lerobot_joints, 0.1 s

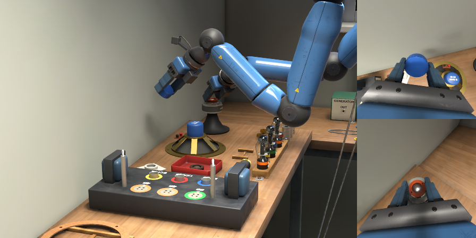R joints -38 33 63 -40 -65 -124, 682 88 131, 75 -15 -64, -20 -98 0, 43. L joints 25 7 126 0 -88 159, 531 425 237, 64 30 -71, 17 -95 -25, 55. Torso joints 736. Base. Camera -924 1567 643, 75 -61 -26, -64 -77 -2
{"right_j1.pos": -37.9, "right_j2.pos": 33.4, "right_j3.pos": 62.8, "right_j4.pos": -40.0, "right_j5.pos": -64.8, "right_j6.pos": -123.6, "right_grip.pos": 46, "left_j1.pos": 24.8, "left_j2.pos": 7.4, "left_j3.pos": 125.8, "left_j4.pos": -0.1, "left_j5.pos": -88.4, "left_j6.pos": 159.3, "left_grip.pos": 58, "t1.pos": 735.8, "forward.pos": 0.0, "left.pos": 0.0, "turn_left.pos": 0.0}

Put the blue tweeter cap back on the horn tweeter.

{"right_j1.pos": -37.9, "right_j2.pos": 33.5, "right_j3.pos": 62.7, "right_j4.pos": -40.0, "right_j5.pos": -64.7, "right_j6.pos": -123.6, "right_grip.pos": 88, "left_j1.pos": 24.9, "left_j2.pos": 7.4, "left_j3.pos": 125.8, "left_j4.pos": -0.1, "left_j5.pos": -88.4, "left_j6.pos": 159.3, "left_grip.pos": 48, "t1.pos": 735.8, "forward.pos": 0.0, "left.pos": 0.0, "turn_left.pos": 0.0}
